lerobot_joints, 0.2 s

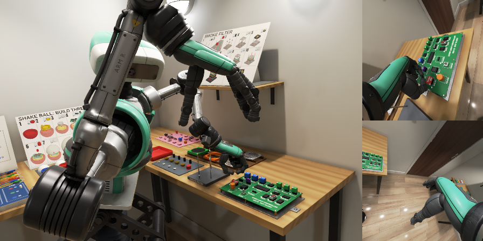R joints -21 80 95 117 99 -115 18, 299 -434 384, 0 -1 -100, 100 0 0, 96, tips 15 -12 123, 21 106 124, 4 106 125, -13 107 122, -28 104 102. L joints 120 31 -119 131 47 -70 104, 435 20 59, 7 -1 -100, -99 14 -7, 0, tips 17 -37 107, 18 -57 108, 6 -43 74, -10 -40 66, -21 -39 59. Torso joints 194. Base. Camera 216 -901 486, 4 98 -21, 99 -6 -9
{"right_j1.pos": -21.0, "right_j2.pos": 80.0, "right_j3.pos": 95.4, "right_j4.pos": 116.8, "right_j5.pos": 98.7, "right_j6.pos": -115.2, "right_j7.pos": 18.2, "right_grip.pos": 100, "right_thumb_x.pos": 14.9, "right_thumb_y.pos": -12.0, "right_thumb_z.pos": 123.1, "right_index_x.pos": 21.1, "right_index_y.pos": 105.6, "right_index_z.pos": 124.2, "right_middle_x.pos": 3.9, "right_middle_y.pos": 106.3, "right_middle_z.pos": 125.3, "right_ring_x.pos": -12.6, "right_ring_y.pos": 106.7, "right_ring_z.pos": 121.6, "right_little_x.pos": -28.2, "right_little_y.pos": 104.4, "right_little_z.pos": 102.2, "left_j1.pos": 120.5, "left_j2.pos": 31.4, "left_j3.pos": -119.0, "left_j4.pos": 130.7, "left_j5.pos": 47.0, "left_j6.pos": -69.6, "left_j7.pos": 104.2, "left_grip.pos": 0, "left_thumb_x.pos": 17.2, "left_thumb_y.pos": -36.5, "left_thumb_z.pos": 106.7, "left_index_x.pos": 18.4, "left_index_y.pos": -57.2, "left_index_z.pos": 108.3, "left_middle_x.pos": 6.0, "left_middle_y.pos": -43.5, "left_middle_z.pos": 74.4, "left_ring_x.pos": -9.8, "left_ring_y.pos": -40.1, "left_ring_z.pos": 65.8, "left_little_x.pos": -20.9, "left_little_y.pos": -38.7, "left_little_z.pos": 59.2, "t1.pos": 194.3, "forward.pos": 0.0, "left.pos": 0.0, "turn_left.pos": 0.0}

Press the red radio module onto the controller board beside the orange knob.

{"right_j1.pos": -21.1, "right_j2.pos": 80.1, "right_j3.pos": 95.4, "right_j4.pos": 116.7, "right_j5.pos": 98.6, "right_j6.pos": -115.1, "right_j7.pos": 18.1, "right_grip.pos": 100, "right_thumb_x.pos": 14.9, "right_thumb_y.pos": -12.0, "right_thumb_z.pos": 123.1, "right_index_x.pos": 21.1, "right_index_y.pos": 105.6, "right_index_z.pos": 124.3, "right_middle_x.pos": 3.9, "right_middle_y.pos": 106.3, "right_middle_z.pos": 125.3, "right_ring_x.pos": -12.6, "right_ring_y.pos": 106.7, "right_ring_z.pos": 121.6, "right_little_x.pos": -28.2, "right_little_y.pos": 104.3, "right_little_z.pos": 102.2, "left_j1.pos": 122.6, "left_j2.pos": 37.5, "left_j3.pos": -122.4, "left_j4.pos": 131.1, "left_j5.pos": 45.0, "left_j6.pos": -54.2, "left_j7.pos": 87.8, "left_grip.pos": 0, "left_thumb_x.pos": 18.2, "left_thumb_y.pos": -37.5, "left_thumb_z.pos": 104.7, "left_index_x.pos": 19.3, "left_index_y.pos": -52.2, "left_index_z.pos": 106.3, "left_middle_x.pos": 6.0, "left_middle_y.pos": -43.5, "left_middle_z.pos": 72.4, "left_ring_x.pos": -9.8, "left_ring_y.pos": -40.1, "left_ring_z.pos": 63.8, "left_little_x.pos": -20.9, "left_little_y.pos": -39.7, "left_little_z.pos": 58.2, "t1.pos": 194.1, "forward.pos": 0.0, "left.pos": 0.0, "turn_left.pos": 0.0}
